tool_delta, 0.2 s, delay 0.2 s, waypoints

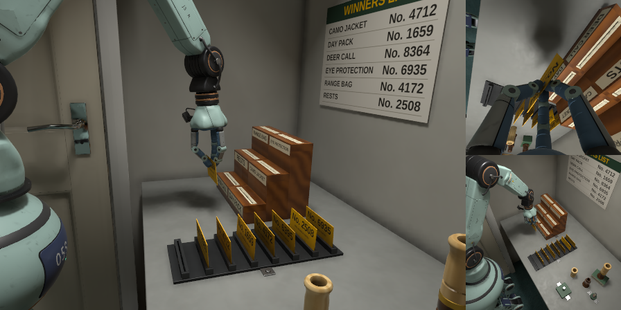R -52 224 788, 7 100 -1, 95 -7 29, 0, tips 0 -8 147, 6 4 146, -6 4 146. Base. Camera 364, 0 25 97, 100 -2 0

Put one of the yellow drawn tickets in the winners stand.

R580545500498500500500t500509495i489493493m511493493 B500500500
